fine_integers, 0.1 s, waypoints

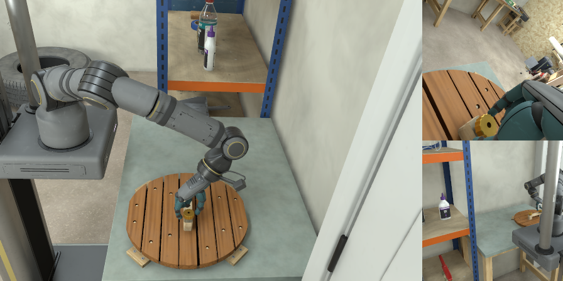R 411 -244 80, 0 0 -100, -95 -32 0, 20, tips 12 17 104, 12 62 106, 6 37 60. Base. Camera 379 -878 759, 9 81 -58, 100 -6 7
41132,-24361,7994,-25545,18283,1,2048,1243,1662,10447,1245,6203,10566,569,3737,6012,0,0,0

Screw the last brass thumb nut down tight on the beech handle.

41166,-24259,8089,-30852,5775,-18,2044,1242,1635,10449,1246,6268,10562,568,3665,6270,-37,-4,2
